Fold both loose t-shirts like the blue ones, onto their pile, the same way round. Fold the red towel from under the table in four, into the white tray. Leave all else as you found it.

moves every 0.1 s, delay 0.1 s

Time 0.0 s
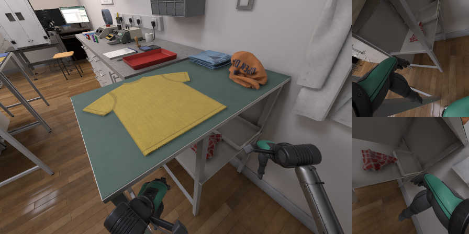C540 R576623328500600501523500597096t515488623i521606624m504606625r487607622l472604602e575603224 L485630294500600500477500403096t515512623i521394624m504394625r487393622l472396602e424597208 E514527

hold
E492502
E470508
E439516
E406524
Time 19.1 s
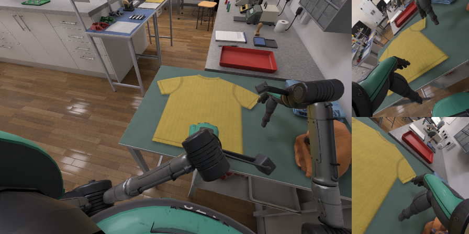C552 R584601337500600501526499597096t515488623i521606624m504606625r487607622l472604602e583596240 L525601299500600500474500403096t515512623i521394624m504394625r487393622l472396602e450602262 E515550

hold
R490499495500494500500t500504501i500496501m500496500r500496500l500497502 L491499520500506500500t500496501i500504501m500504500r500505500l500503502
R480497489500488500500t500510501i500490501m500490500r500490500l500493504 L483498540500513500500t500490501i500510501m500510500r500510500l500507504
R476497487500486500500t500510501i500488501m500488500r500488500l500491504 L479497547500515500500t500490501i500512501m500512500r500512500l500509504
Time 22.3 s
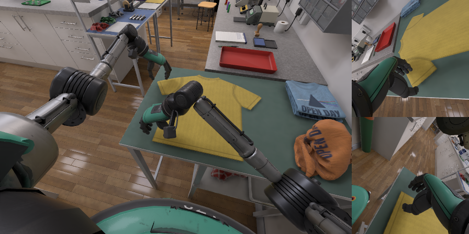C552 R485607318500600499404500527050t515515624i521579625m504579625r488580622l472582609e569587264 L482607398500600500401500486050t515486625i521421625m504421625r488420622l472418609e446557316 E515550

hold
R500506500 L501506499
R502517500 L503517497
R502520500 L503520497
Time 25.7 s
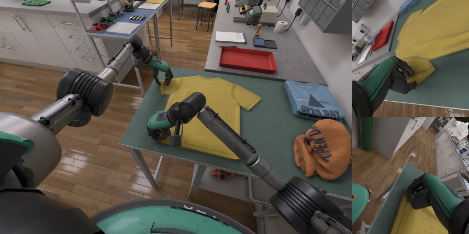C552 R488615318500600500404500528000t517545620i521559624m504561624r488561622l473562609e571590260 L485615398501600500401501485022t516470625i521433627m504434626r488437622l472435609e450558316 E515550

R502501500t501510496i499491498m500495499r500497500l500497500 L500503500m500506500r500503500
R502501500t501514493i499488496m500494498r500497500l500497500 L500503500t500491497i500508498m500503499r500505500l500504500
R502501500m500494498r500497500l500497500 L500502500t502480492i499515496m500505497r500504500l501504500
R503501500t502512494i500488495m500494498 L500502500t504472487i499519494m500508496r500504500
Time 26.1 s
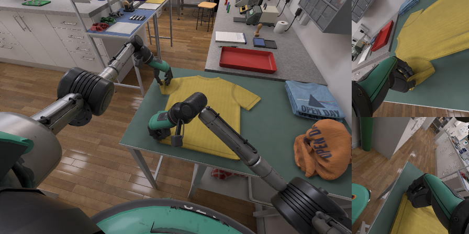C552 R489615318500600500404500527000t517550618i520557624m504558624r488557622l472559609e572590260 L486616398500600500401500485009t515463623i521439625m504438625r488441622l472439609e450557316 E515550

Rt502512494r500498500 L501502500
R502501499t502513494i499487495m501494498r500498500l500499500 L502501500t503481491
Rm501493498l500499500 L501501500i499513495l500501500
Rt502513493i499487495l500498500 Lt503481491i499514495m500503500r500501500l500502500
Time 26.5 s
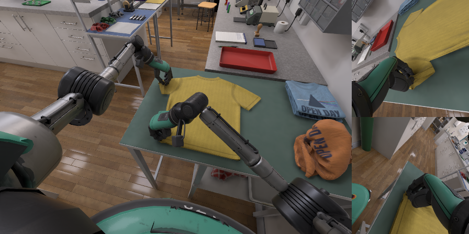C552 R489615317500600500404500527000t516550619i521557624m504557624r488555622l472557609e573590259 L486616397500600500401500485000t515455621i521443624m504444622r488444622l473442609e451557316 E515550

Rt502514493i500486495m500493497r500498500 Lr500502500
Rm500493497 Li500515494m500504499l500502500
Rl500499500 Lt503480490i500516494m501504498r500502500
Rt503515492i498486494m501492497l500499500
Rr500499499 Lt503480490l500501500
Ri498486494 Li499516494m500505499r500501500
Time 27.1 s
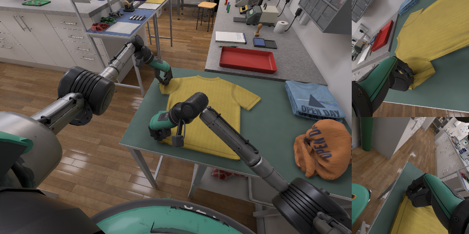C552 R489615317500600500404500527000t516550619i522556625m504556625r488553622l472554609e573590259 L486616398500600500401500485000t515455621i521443625m505445623r488447622l473445609e451557316 E515550

hold
Lt503479490m500505498l500501500
Li499517493r500501500
R502500500500500500500 L500498499t503478489m500505498
R502495500501500501500 L502488499500502501500l500501500
R503491500501500503500l500499500 L504479499500503501500r500501500
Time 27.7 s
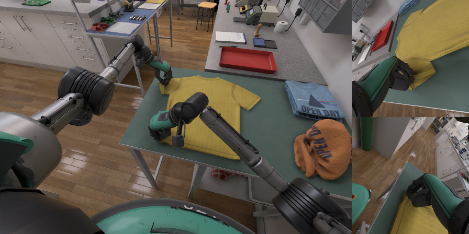C552 R489615317499600500404499527000t516550619i522556625m504556625r488552621l472554609e573590259 L486615397500600500401500485000t516455621i523444625m504446624r488448622l473446609e451557316 E515550

R504488499501500504500i498486494 L507474499500502501500
R504487498501500503500 L509475497500502502500t503478489
R504488498501500503500e509498500 L511476496500503502500
R506489499501500503500e512497500 L513477496
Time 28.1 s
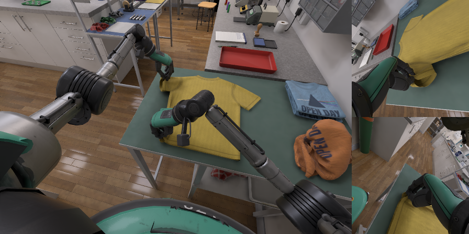C552 R491610317495600501404495527000t515551619i521556625m504556625r488552621l472553609e575590258 L489605397498600501401498489000t516454621i523444625m504446624r488449622l472447609e450557316 E515550

R507489499501500504500 L517478496500502501500m500505498l500501500
R508489498501500504500 L520479495500503502500
R509491497500500503500 L521480495500503502500i496518493r500501500
R510491497500500503500 L522482494499502501500
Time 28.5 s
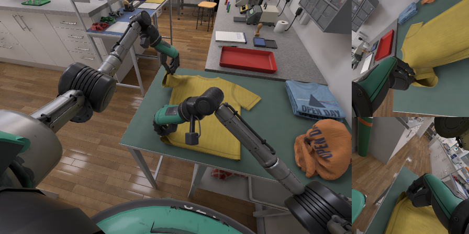C552 R493605316489599503404489527000t515551619i521556625m504556625r488552621l472553609e579589257 L496596395495600501400495493000t516454622i523443625m504446624r488449622l472448609e453554317 E515550

R510493497501500503500 L524484494499502501500t503478489m501505498
R510494497501500504500 L526487493500502501500i500519492
R511495497501500504500 L528489493500503501500m501505498
R512495497501500503500 L528491493500503502500t504477488l500501500
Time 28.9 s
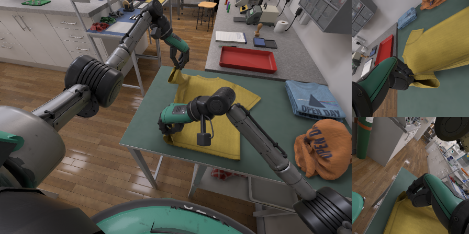C552 R498602315483599504405483527000t515551619i521556625m504556625r488552621l472553609e584590253 L508588392493600500400493497000t515454622i519443626m504447624r488450622l472448609e460550318 E515550

R512496497501500503500 L528493493500502502500
R510498497501500503500 L524496493500502501500
R505499498 L513497496
R501500499
